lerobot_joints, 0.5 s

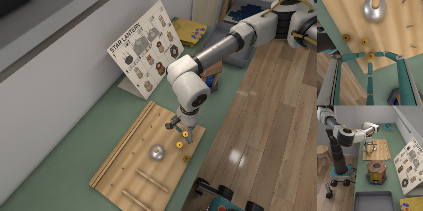R joints 71 58 -88 116 -107 81 -66, 397 -195 44, 0 0 -100, 58 -82 0, 35, tips 0 -25 199, 21 12 199, -21 12 199. Torso joints 371. Base. Camera 312 67 706, 33 -41 -85, -86 -51 -8
{"j1.pos": 71.3, "j2.pos": 57.6, "j3.pos": -88.1, "j4.pos": 115.7, "j5.pos": -106.5, "j6.pos": 81.4, "j7.pos": -66.0, "grip.pos": 20, "thumb_x.pos": 0.0, "thumb_y.pos": -24.5, "thumb_z.pos": 199.4, "index_x.pos": 20.5, "index_y.pos": 11.9, "index_z.pos": 199.2, "middle_x.pos": -20.6, "middle_y.pos": 12.3, "middle_z.pos": 199.1, "t1.pos": 371.3, "forward.pos": 0.0, "left.pos": 0.0, "turn_left.pos": 0.0}

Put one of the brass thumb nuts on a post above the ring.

{"j1.pos": 69.2, "j2.pos": 57.1, "j3.pos": -88.9, "j4.pos": 114.1, "j5.pos": -108.6, "j6.pos": 79.2, "j7.pos": -66.5, "grip.pos": 20, "thumb_x.pos": 0.0, "thumb_y.pos": -23.8, "thumb_z.pos": 199.4, "index_x.pos": 20.9, "index_y.pos": 12.0, "index_z.pos": 199.3, "middle_x.pos": -20.8, "middle_y.pos": 12.5, "middle_z.pos": 199.2, "t1.pos": 371.3, "forward.pos": 0.0, "left.pos": 0.0, "turn_left.pos": 0.0}
